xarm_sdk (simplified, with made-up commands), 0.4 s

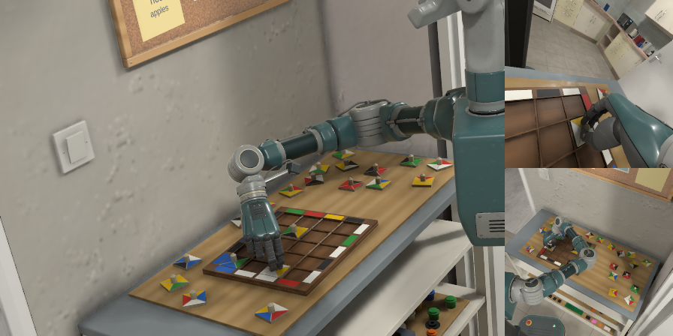R 513 -98 872, 0 1 -100, -41 91 1, 8, tips 15 34 125, 24 55 126, 6 58 125, -10 42 58, -22 41 52. Base. Camera 43 1323 1691, 30 -88 -37, -95 -26 -16
arm.set_servo_cartesian([513.3, -98.3, 871.7, 179.5, 0.0, -156.0])
arm.set_gripper_position(67)
arm.move_thumb(14.9, 34.1, 124.7)
arm.move_index(24.2, 55.2, 125.6)
arm.move_middle(6.3, 58.2, 125.5)
arm.move_ring(-10.3, 41.7, 57.9)
arm.move_little(-21.7, 40.8, 52.3)
base.move(0.0, 0.0, 0.0)

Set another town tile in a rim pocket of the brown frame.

arm.set_servo_cartesian([528.2, -88.4, 899.3, 179.8, 0.0, -164.0])
arm.set_gripper_position(220)
arm.move_thumb(14.8, 26.0, 124.6)
arm.move_index(23.3, 67.6, 125.6)
arm.move_middle(6.3, 68.0, 125.4)
arm.move_ring(-10.4, 41.7, 59.9)
arm.move_little(-21.7, 39.8, 55.3)
base.move(-0.2, 0.0, 0.0)
